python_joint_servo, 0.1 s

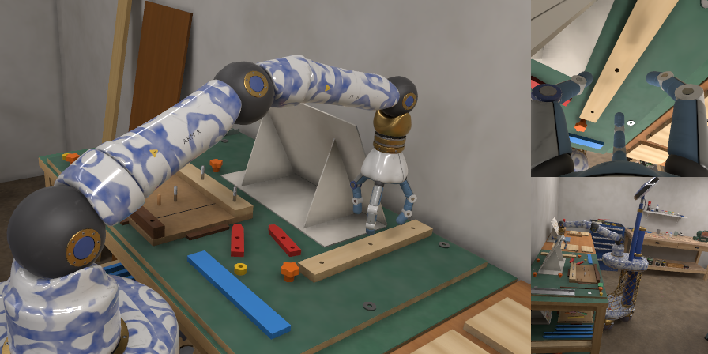R joints -14 63 -37 45 32 80 79, 689 10 102, 0 -1 -100, -1 -100 1, 85, tips 0 -51 147, 44 25 147, -44 25 146. Torso joints 531. Base. Camera -117 -601 593, 59 71 -39, 79 -61 8
arm.servo_j([-0.250, 1.092, -0.646, 0.786, 0.563, 1.394, 1.384])
arm.gripper.move(0.085)
arm.move_thumb(0.000, -0.051, 0.147)
arm.move_index(0.044, 0.025, 0.147)
arm.move_middle(-0.044, 0.025, 0.146)
torso.move(0.531)
base.move(0.000, 0.000, 0.000)

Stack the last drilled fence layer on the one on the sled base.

arm.servo_j([-0.253, 1.088, -0.644, 0.797, 0.566, 1.381, 1.381])
arm.gripper.move(0.086)
